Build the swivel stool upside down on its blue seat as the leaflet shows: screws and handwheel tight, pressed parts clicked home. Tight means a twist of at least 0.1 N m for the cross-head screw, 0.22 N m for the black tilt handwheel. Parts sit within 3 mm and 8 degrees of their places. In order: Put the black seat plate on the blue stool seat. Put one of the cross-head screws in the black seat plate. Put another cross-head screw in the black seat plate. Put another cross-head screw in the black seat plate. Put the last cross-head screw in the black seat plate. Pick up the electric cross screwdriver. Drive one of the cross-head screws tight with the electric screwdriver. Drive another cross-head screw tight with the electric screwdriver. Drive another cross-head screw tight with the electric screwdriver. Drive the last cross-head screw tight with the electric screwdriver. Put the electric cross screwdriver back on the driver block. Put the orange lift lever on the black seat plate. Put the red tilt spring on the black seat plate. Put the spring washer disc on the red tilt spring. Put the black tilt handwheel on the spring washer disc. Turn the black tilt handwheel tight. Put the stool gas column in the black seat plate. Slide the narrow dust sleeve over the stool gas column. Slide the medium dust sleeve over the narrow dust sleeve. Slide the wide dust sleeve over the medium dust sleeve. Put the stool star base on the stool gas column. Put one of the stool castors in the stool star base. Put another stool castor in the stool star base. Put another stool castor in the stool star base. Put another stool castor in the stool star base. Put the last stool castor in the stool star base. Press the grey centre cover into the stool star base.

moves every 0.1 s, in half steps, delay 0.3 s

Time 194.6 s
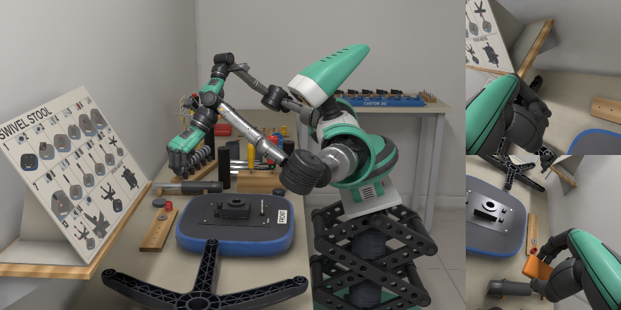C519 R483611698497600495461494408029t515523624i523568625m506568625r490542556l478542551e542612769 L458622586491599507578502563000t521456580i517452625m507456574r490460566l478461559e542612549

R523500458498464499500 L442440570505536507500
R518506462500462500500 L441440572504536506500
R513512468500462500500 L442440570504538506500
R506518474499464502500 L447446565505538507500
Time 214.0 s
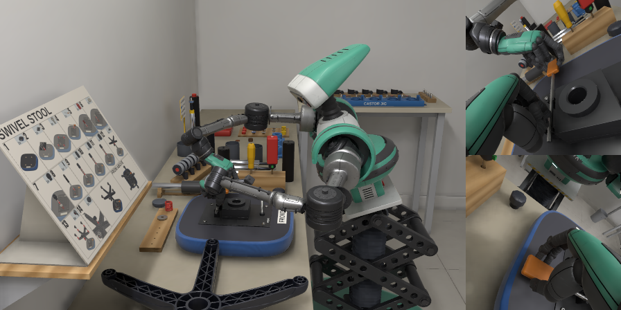C519 R490669662502600501599498487029t516523624i525568625m506568625r490543556l478542551e520619719 L485668624496594533512533406000t521456581i517453624m507456574r490460566l478461559e557636541

L500524500
L500530500
L500534500i500499500
L500536500
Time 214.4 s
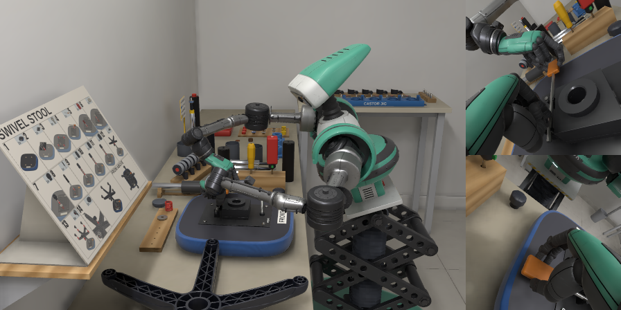C519 R490669662502600501599498487029t516523625i525568625m506568625r490543556l478542551e520620719 L485668624496594533511534407000t521456581i517453624m507456574r490460566l478461559e557636541

L500540500
L501546498
R496502498 L498502499498500499500i500501500
Li500501500
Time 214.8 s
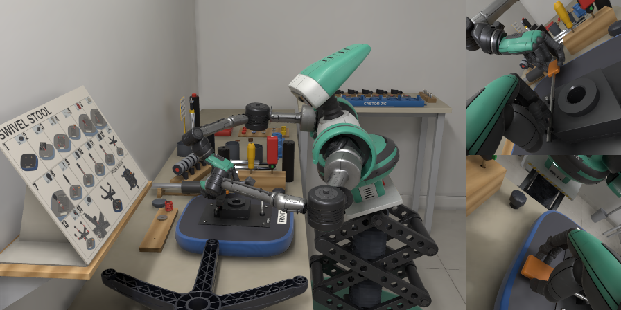C519 R490669662502600501599498487029t516523625i525567625m506568625r490543556l478542551e520620719 L485668624495594534511535407000t521456581i517452624m507456574r490460566l478461559e558636541

Ri496479492
Li500499500
hold
hold
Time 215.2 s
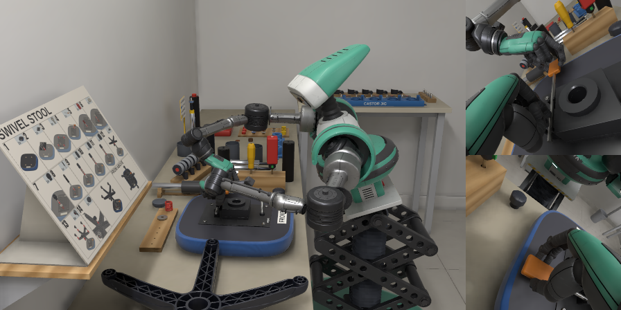C519 R490670662503600501599497487029t516523625i525568625m506568626r490543556l478542551e520620719 L485668624496594534512534407000t521456581i517453624m507456574r490460566l478461559e558636541

R498498499t502526492i498486496m500487495 L503500499496500498500i500501500
R498492499t500505499i500498499m500498499 L503494499
R498482499t500499500i500501500m500501500 L502480501
R498468499t500498500i500501500m499501500 L499464502i500499500
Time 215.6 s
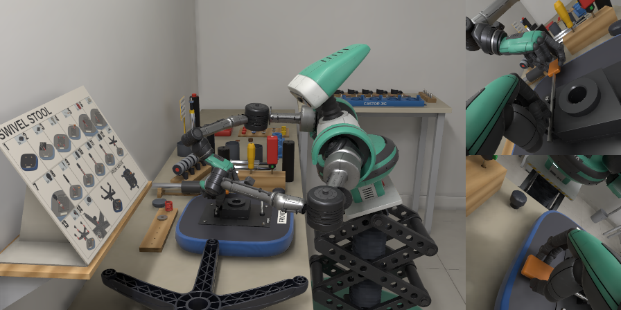C519 R490670662503600501599498487029t516523625i524568625m506568626r490543556l478542551e520620719 L485668624495594534512534407000t521456581i517452624m507456574r490460566l478461559e558636541

R500454500t500498500i500501500m500501500 L500450500i500499500
R502454501t500495500i500505500m500505500r500498502l500499502 L500444500
R499462502t499492500i500510500m500510500r500499504l500499503 L499452502
R500472500t499492500i500510500m500510500r501497505l501498506 L499464502i500498501
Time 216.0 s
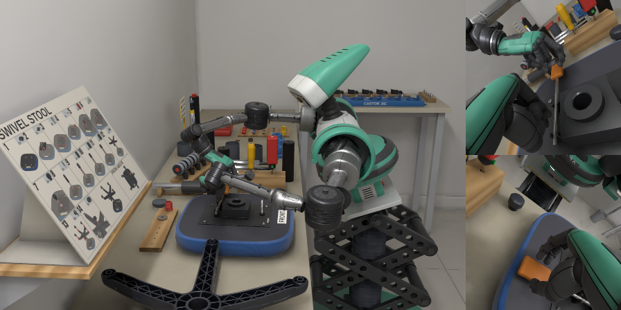C519 R490665662503600501599498487032t516522625i524569625m506570626r490543556l478542551e521618719 L485663624496595532512532406000t521456581i517453624m507456574r490460566l478461559e557635541

R500484500i500506500r500499506l501499503 L500480500
Rm501502500r500500504l501498504e503490499
Rr500500504l501499503
Rr500500502
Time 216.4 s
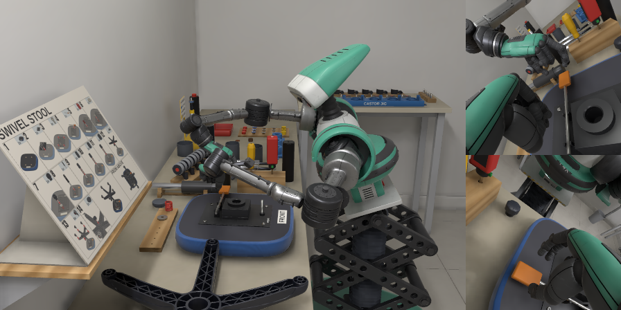C519 R490657662502600501599498487050t515514625i524579626m506579626r490541560l478540555e521615718 L485654624496595532512532406000t521456581i518454624m507456574r490460566l478461559e556634541

Rm500500499r500500502l500500502
Rt500501500l500500501
Rr500500501
hold
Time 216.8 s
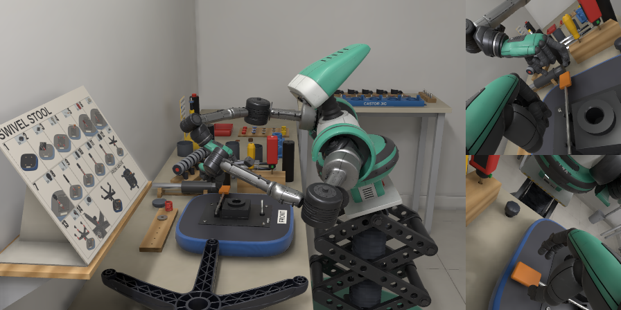C519 R490657662502600501599498487052t515513625i524580626m507580626r490540565l479539559e521614718 L485654624496595532512532406000t521456580i518452625m507456574r490460566l478461559e555634541

L502502501
hold
L500500500
hold
R506496496500504500500t500503500i499498500m500499500
R513486491500510500500t500510499i499495500m500496500r500500499l500500499
R521474484498518499500t500503500i499498500m500499500r500500501l501500500
